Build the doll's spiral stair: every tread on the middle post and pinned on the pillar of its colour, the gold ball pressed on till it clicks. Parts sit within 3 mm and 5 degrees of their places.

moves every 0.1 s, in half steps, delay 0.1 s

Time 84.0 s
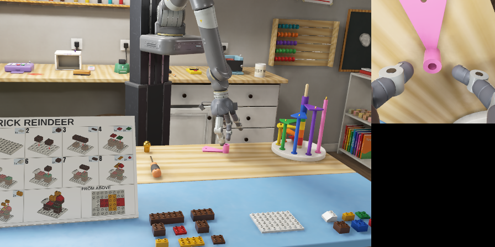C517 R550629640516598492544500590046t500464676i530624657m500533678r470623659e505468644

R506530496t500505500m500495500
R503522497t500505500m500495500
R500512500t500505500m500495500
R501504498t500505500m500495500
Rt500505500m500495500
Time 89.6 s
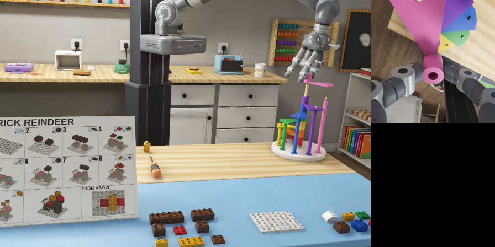C517 R632557649491599511422500438020t500477675i530596676m500520677r470603674e560457693

R498510499
R500510500
R500508500
hold
hold
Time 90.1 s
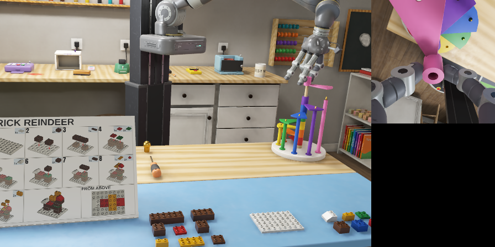C517 R632560649490599511422499438020t500477675i530596676m500520677r470603674e561458693

R500500500
R500510500499500502500
R500522500501500503500
R500528500
R500530500
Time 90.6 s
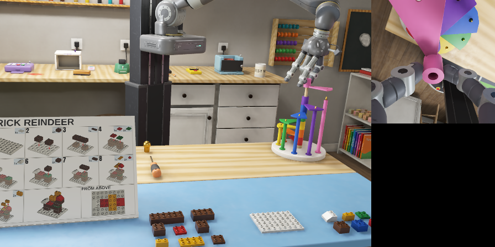C517 R632562649489599511422499438020t500477675i530596676m500520677r470603674e562460693

R498528499
R500528500
R500524500e511514509
R500520500e512512512
R499510502
